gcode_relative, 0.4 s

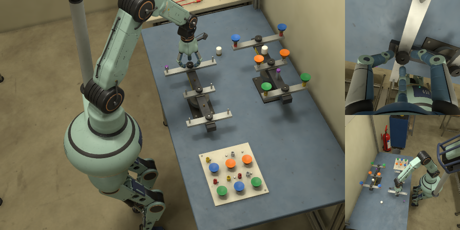R 375 249 126, 0 0 -100, -23 -97 0, 42, tips 0 -29 146, 25 14 146, -25 15 146. Base. Camera 95 -1209 1597, 7 62 -78, 97 -23 -9

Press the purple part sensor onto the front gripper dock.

G91 G1 X-44.6 Y37.7 Z20.4 A0.1 B-0.2 C13.3 S42.2
